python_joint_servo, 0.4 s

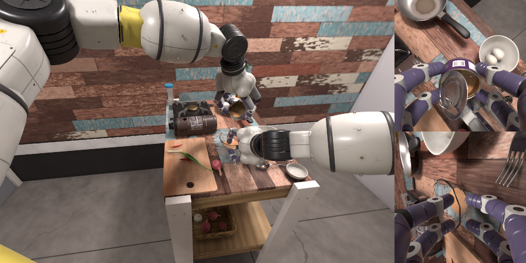R joints 105 19 -116 104 -138 45 85, 845 52 903, 68 37 -63, -55 -31 -77, 22, tips 29 -24 234, 29 24 234, -29 24 234, -29 -23 234. L joints 120 17 -117 79 -77 59 -46, 916 76 1064, 44 -12 -89, -27 -96 0, 59, tips 30 42 235, 29 -43 234, -29 -43 234, -29 42 234. Torso joints 574. Camera 154 27 1456, 78 25 -58, 31 -95 0
right.servo_j([1.827, 0.338, -2.029, 1.810, -2.406, 0.787, 1.480])
right.gripper.move(0.022)
right.move_thumb(0.029, -0.024, 0.234)
right.move_index(0.029, 0.024, 0.234)
right.move_middle(-0.029, 0.024, 0.234)
right.move_ring(-0.029, -0.023, 0.234)
left.servo_j([2.091, 0.293, -2.037, 1.383, -1.348, 1.037, -0.811])
left.gripper.move(0.059)
left.move_thumb(0.030, 0.042, 0.235)
left.move_index(0.029, -0.043, 0.234)
left.move_middle(-0.029, -0.043, 0.234)
left.move_ring(-0.029, 0.042, 0.234)
torso.move(0.574)

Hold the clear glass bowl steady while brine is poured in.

right.servo_j([1.820, 0.337, -2.030, 1.808, -2.420, 0.787, 1.487])
right.move_thumb(0.029, -0.023, 0.234)
right.move_index(0.029, 0.024, 0.235)
right.move_middle(-0.029, 0.024, 0.235)
right.move_ring(-0.029, -0.024, 0.235)
left.servo_j([2.091, 0.294, -2.037, 1.384, -1.349, 1.036, -0.811])
left.gripper.move(0.045)
left.move_thumb(0.030, 0.036, 0.233)
left.move_index(0.029, -0.033, 0.232)
left.move_middle(-0.029, -0.033, 0.232)
left.move_ring(-0.029, 0.034, 0.232)
